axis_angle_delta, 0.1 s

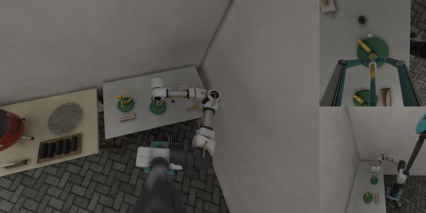R 468 42 125, 0 0 -100, -93 38 0, 19, tips 0 -16 199, 14 8 199, -14 9 199. Base. Camera 79 -1 1029, 36 2 -93, 6 -100 0

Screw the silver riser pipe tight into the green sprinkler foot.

position: 0.0 0.0 0.0; rotation: 0.00 0.00 -1.00 33.5; gripper: 0.5; thumb: 0.0 0.8 -0.2; index: -1.0 -0.6 -0.4; middle: 0.6 -0.6 -0.3
base: 0.0 0.0 0.0
